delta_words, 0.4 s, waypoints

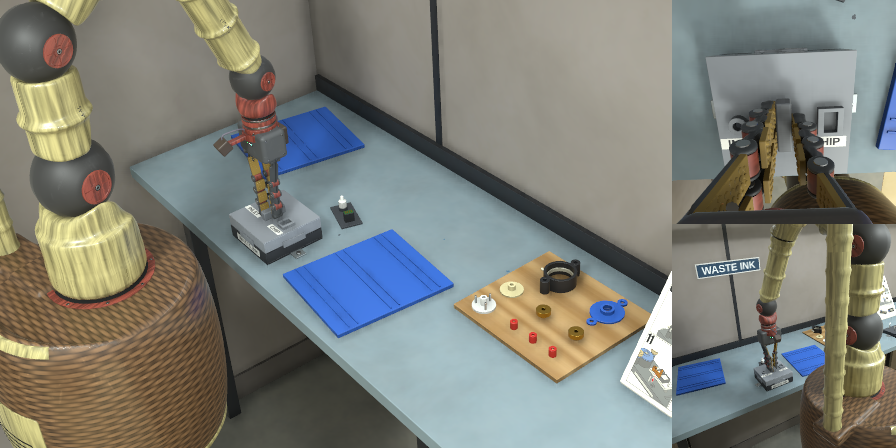R -227 1098 1656, 0 100 0, 57 0 -82, 13. Base. Camera 1171, -5 57 82, 100 9 0

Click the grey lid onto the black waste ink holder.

R left 1 down 14 near 2 tipaway 1 close 5 B500500500
